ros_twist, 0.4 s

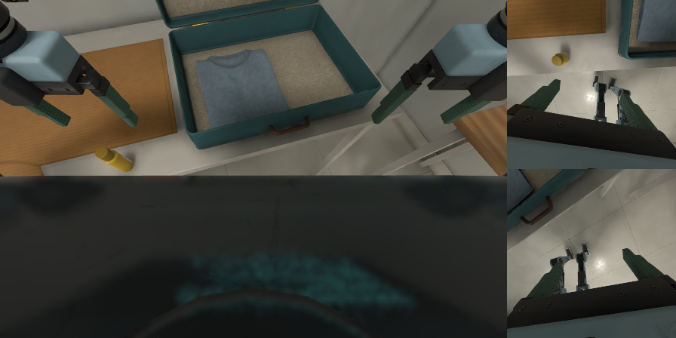R 360 -274 245, 0 -1 -100, -1 -100 1, 110. L 359 270 240, 0 1 -100, 0 -100 -1, 110. Base. Head 0 69. Camera 172 -1 478, 36 0 -93, 0 -100 0

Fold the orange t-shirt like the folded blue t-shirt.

right_twist: {linear: {x: 0.000, y: 0.002, z: 0.000}, angular: {x: 0.00, y: 0.00, z: 0.00}}
right_gripper: {position: 0.110}
left_twist: {linear: {x: 0.000, y: 0.000, z: 0.000}, angular: {x: 0.00, y: 0.00, z: 0.00}}
left_gripper: {position: 0.110}
cmd_vel: {linear: {x: 0.002, y: 0.039}, angular: {z: 0.025}}
head: {pan: 0.00, tilt: 0.00}
